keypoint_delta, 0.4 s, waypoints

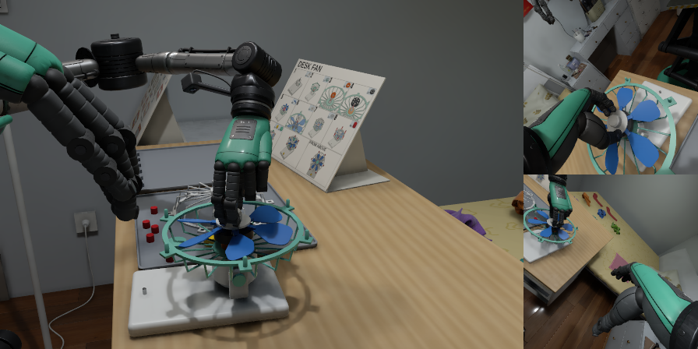R -150 120 274, 0 100 0, 92 0 40, 96, tips 15 -12 123, 21 106 124, 4 106 125, -13 107 122, -28 104 102. L -43 294 651, 0 100 1, 19 -1 98, 35, tips 16 -22 125, 25 -72 125, 6 -72 126, -10 -41 59, -21 -40 53. Base. Camera 442, 0 34 94, 100 1 0

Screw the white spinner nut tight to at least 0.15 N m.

R500500500t500500500i500500500r500500500 L498500500455500493548500507t500500500i500500500m500499500r500500503l500499505 B500500500
